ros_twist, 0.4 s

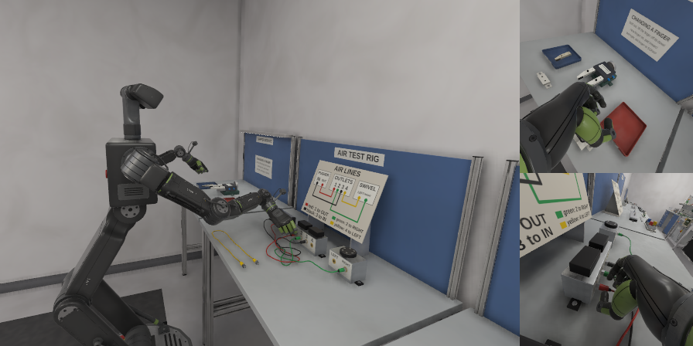R 660 -247 43, 44 -18 -88, -5 -98 18, 13, tips 17 28 106, 17 68 108, 6 43 74, -10 41 63, -22 40 56. L 456 480 204, 57 -49 -66, -48 -85 21, 12, tips 17 -28 106, 18 -66 107, 6 -44 74, -10 -40 66, -22 -40 59. Base. Camera 18 -1202 535, 43 88 -18, 90 -43 4

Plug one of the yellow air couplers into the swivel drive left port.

right_twist: {linear: {x: -0.114, y: -0.003, z: 0.142}, angular: {x: 0.25, y: -0.16, z: 0.31}}
right_gripper: {position: 0.012}
right_thumb: {thumb_x: 0.000, thumb_y: 0.000, thumb_z: 0.000}
right_index: {index_x: 0.000, index_y: 0.000, index_z: 0.000}
right_middle: {middle_x: 0.000, middle_y: 0.000, middle_z: 0.000}
right_ring: {ring_x: 0.000, ring_y: 0.000, ring_z: 0.003}
right_little: {little_x: -0.001, little_y: 0.000, little_z: 0.005}
left_twist: {linear: {x: -0.001, y: 0.000, z: 0.000}, angular: {x: 0.00, y: 0.00, z: 0.00}}
left_gripper: {position: 0.012}
left_thumb: {thumb_x: 0.000, thumb_y: 0.000, thumb_z: 0.000}
left_index: {index_x: 0.000, index_y: 0.000, index_z: 0.000}
left_middle: {middle_x: 0.000, middle_y: 0.000, middle_z: 0.000}
left_ring: {ring_x: 0.000, ring_y: 0.000, ring_z: 0.000}
left_little: {little_x: 0.000, little_y: 0.000, little_z: 0.000}
cmd_vel: {linear: {x: 0.000, y: 0.000}, angular: {z: 0.000}}
